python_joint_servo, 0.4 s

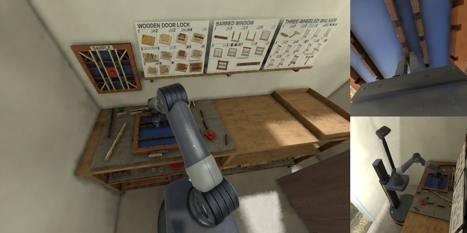R joints -20 62 64 1 53 -70, 594 195 53, 1 2 -100, 100 -1 1, 9. Torso joints 545. Base. Head -8 48. Camera 20 142 769, 66 -10 -74, -15 -99 0
arm.servo_j([-0.345, 1.081, 1.113, 0.018, 0.928, -1.225])
arm.gripper.move(0.009)
torso.move(0.545)
base.move(0.000, 0.000, 0.000)
head.move(-0.148, 0.836)

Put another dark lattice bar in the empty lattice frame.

arm.servo_j([-0.347, 1.104, 1.102, 0.018, 0.924, -1.223])
arm.gripper.move(0.000)
